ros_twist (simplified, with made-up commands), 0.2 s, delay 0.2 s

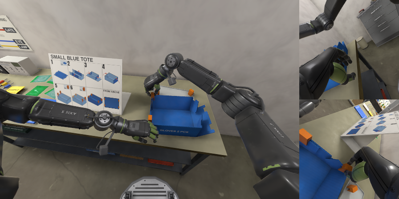R 543 -14 107, 9 -7 -99, 1 100 -6, 4, tips 12 32 124, 16 58 126, 7 45 63, -10 43 55, -22 42 51. L 304 0 43, -1 -42 -91, 1 91 -42, 31, tips 15 -24 124, 21 -69 125, 4 -70 125, -13 -70 121, -26 -72 109. Base. Head 0 46. Camera 104 1 519, 70 0 -72, 0 -100 0

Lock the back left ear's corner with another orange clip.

right_twist: {linear: {x: -0.055, y: 0.005, z: 0.000}, angular: {x: -0.02, y: -0.19, z: 0.00}}
right_gripper: {position: 0.000}
right_thumb: {thumb_x: 0.000, thumb_y: 0.000, thumb_z: 0.000}
right_index: {index_x: 0.000, index_y: 0.000, index_z: 0.000}
right_middle: {middle_x: 0.000, middle_y: 0.000, middle_z: 0.000}
right_ring: {ring_x: 0.000, ring_y: 0.000, ring_z: 0.000}
right_little: {little_x: 0.000, little_y: 0.000, little_z: 0.000}
left_twist: {linear: {x: 0.000, y: 0.000, z: 0.000}, angular: {x: 0.00, y: 0.00, z: -0.01}}
left_gripper: {position: 0.031}
left_thumb: {thumb_x: 0.000, thumb_y: 0.000, thumb_z: 0.000}
left_index: {index_x: 0.000, index_y: 0.000, index_z: 0.000}
left_middle: {middle_x: 0.000, middle_y: 0.000, middle_z: 0.000}
left_ring: {ring_x: 0.000, ring_y: 0.000, ring_z: 0.000}
left_little: {little_x: -0.004, little_y: 0.000, little_z: -0.005}
cmd_vel: {linear: {x: 0.000, y: 0.000}, angular: {z: 0.00}}
head: {pan: 0.00, tilt: 0.00}
